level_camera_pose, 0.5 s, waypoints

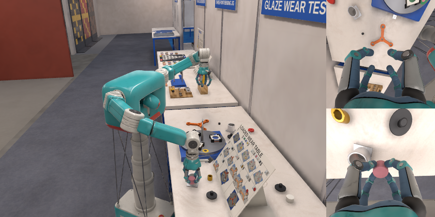R 107 823 1065, -1 100 0, -71 -1 -71, 28, tips 0 -20 122, 20 0 122, 0 21 123, -21 0 122. L 258 563 1766, 1 100 1, -47 1 -88, 46, tips 0 30 124, 29 0 123, 0 -29 123, -30 0 123. Base. Camera 897, -2 38 92, 100 4 0
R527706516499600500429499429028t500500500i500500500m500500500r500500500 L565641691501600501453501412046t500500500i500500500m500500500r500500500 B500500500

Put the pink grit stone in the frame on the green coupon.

R526683561499600500424499435013t500516492i478500488m500477488r523500488 Lm500499500
